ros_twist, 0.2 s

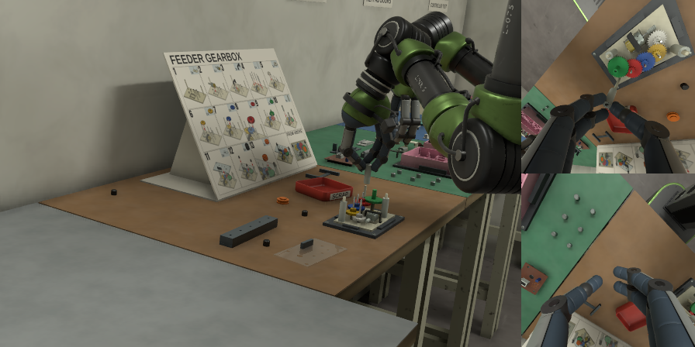R 404 -289 118, 0 -1 -100, -70 71 0, 15, tips 0 -16 146, 12 16 147, -12 15 147. L 380 -53 101, 2 -37 -93, 65 71 -27, 1, tips 0 10 146, 12 -11 148, -12 -6 146. Base. Camera -87 1169 391, 48 -84 -25, -86 -51 9

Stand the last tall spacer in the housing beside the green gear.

right_twist: {linear: {x: 0.000, y: 0.000, z: 0.000}, angular: {x: 0.00, y: 0.00, z: 0.00}}
right_gripper: {position: 0.015}
right_thumb: {thumb_x: 0.000, thumb_y: 0.000, thumb_z: 0.000}
right_index: {index_x: 0.000, index_y: 0.000, index_z: 0.000}
right_middle: {middle_x: 0.000, middle_y: 0.000, middle_z: 0.000}
left_twist: {linear: {x: 0.000, y: 0.000, z: -0.012}, angular: {x: 0.00, y: 0.00, z: 0.00}}
left_gripper: {position: 0.000}
left_thumb: {thumb_x: 0.000, thumb_y: 0.000, thumb_z: 0.000}
left_index: {index_x: 0.000, index_y: 0.000, index_z: 0.000}
left_middle: {middle_x: 0.000, middle_y: 0.000, middle_z: 0.000}
cmd_vel: {linear: {x: 0.000, y: 0.000}, angular: {z: 0.00}}
